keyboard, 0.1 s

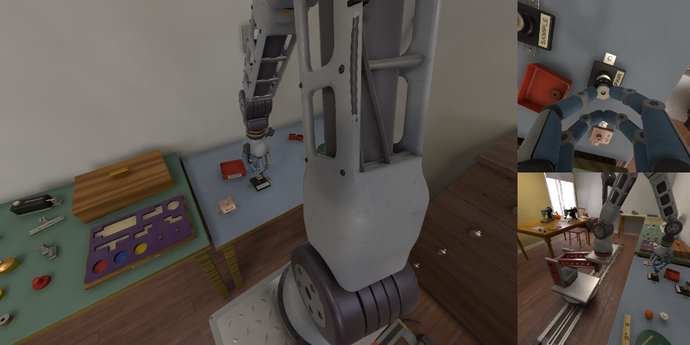R -9 458 476, 0 100 0, 76 0 -66, 14, tips 18 -15 147, 18 15 146, -18 5 143, -18 -7 143. Base. Head -31 45. Camera 549, 0 71 71, 100 0 0

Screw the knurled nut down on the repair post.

> a1 w1 e4 x14
